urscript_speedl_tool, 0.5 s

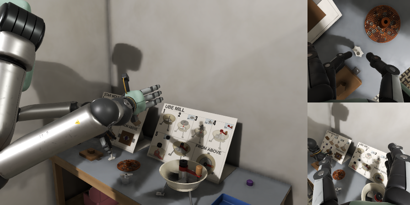R -52 211 878, 19 7 98, 95 -26 -16, 126, tips 0 -75 145, 23 74 147, 0 74 147, -23 74 147. L -228 559 1200, 41 91 2, 5 0 -100, 32, tips 0 27 145, 23 -100 132, 0 -23 147, -23 -100 132. Base. Camera 621, 0 25 97, 100 0 0

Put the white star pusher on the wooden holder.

speedl(in_tool([0.000, 0.000, 0.000, 0.00, 0.00, 0.00]), a=5) # right
rq_move(0) # right
set_thumb([0.000, 0.000, 0.000]) # right
set_index([0.000, 0.000, 0.000]) # right
set_middle([0.000, 0.000, 0.000]) # right
set_ring([0.000, 0.000, 0.000]) # right
speedl(in_tool([-0.003, 0.000, 0.016, 0.00, 0.00, 0.00]), a=5) # left
rq_move(192) # left
set_thumb([0.000, 0.000, 0.000]) # left
set_index([0.000, -0.003, -0.003]) # left
set_middle([0.000, 0.000, 0.000]) # left
set_ring([0.000, -0.004, -0.003]) # left
set_base([0.000, 0.000, 0.000])
